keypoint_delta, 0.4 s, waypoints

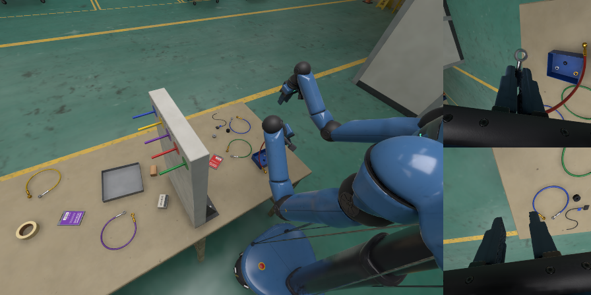R 408 685 922, -5 98 21, -87 6 -50, 34. L 367 688 619, 58 75 32, -75 64 -16, 9. Base. Camera 1022, 6 78 63, 100 -8 0

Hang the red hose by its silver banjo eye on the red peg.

R500500500500501500500501500 L467416455565433516535436522 B500500500
